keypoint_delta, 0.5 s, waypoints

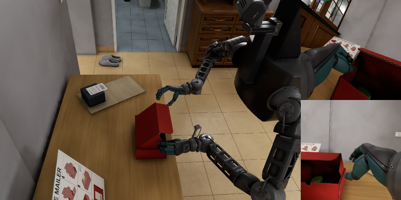R 111 869 980, -61 56 -56, -75 -64 18, 49, tips 15 15 124, 21 79 125, 4 78 125, -12 79 121. L 92 905 713, -93 27 27, 37 49 79, 1, tips 19 -38 124, 22 -58 128, 5 -51 123, -12 -51 121. Base. Camera 1017, 3 66 75, 100 -5 0

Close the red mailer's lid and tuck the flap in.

R465428461563557569555566490t500500500i500500500m500500499r500500500 L500501500499499497502503504t493490497i498515495m500500500r500500500 B500500500
